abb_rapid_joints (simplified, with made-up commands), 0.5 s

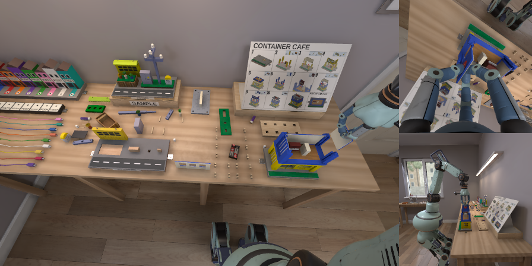R joints 33 4 110 7 55 -125, 349 -225 1007, 4 -3 -100, 2 100 -2, 1, tips 0 -11 146, 6 4 146, -6 5 146. Torso joints 214. Base. Camera 45 213 1448, 54 2 -84, 4 -100 0
MoveAbsJ [33.3,4.5,109.7,6.9,54.6,-125.2], v10, fine, tool0;
g_MoveTo 1.0;
Set_thumb [0.0,-11.0,146.3];
Set_index [5.8,4.2,145.9];
Set_middle [-5.8,4.6,145.5];
Set_torso [214.0];
Set_base [0.0,0.0,0.0];

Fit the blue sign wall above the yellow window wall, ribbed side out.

MoveAbsJ [34.9,2.1,115.4,10.9,46.9,-129.6], v50, fine, tool0;
g_MoveTo 0.0;
Set_thumb [0.0,-2.0,142.0];
Set_index [-4.4,-2.8,138.7];
Set_middle [5.0,-2.8,138.4];
Set_base [0.0,0.2,0.0];
